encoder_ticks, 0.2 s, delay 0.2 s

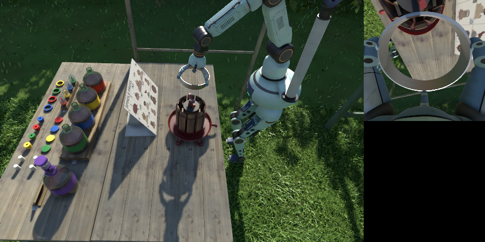R joints -20 18 101 -8 52 66, 469 150 319, 9 -4 -100, 75 -66 10, 142, tips 0 -91 140, 80 47 139, -79 46 139. Torso joints 300. Base. Camera 529 1128 1165, 0 -61 -79, -100 -3 3
1821,2253,3197,1958,2635,2797,142,0,-91,140,80,47,139,-79,46,139,300,0,0,2048

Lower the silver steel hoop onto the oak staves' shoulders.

1722,2350,3046,1993,2724,2760,142,0,-65,148,46,26,150,-45,26,150,300,0,0,2048
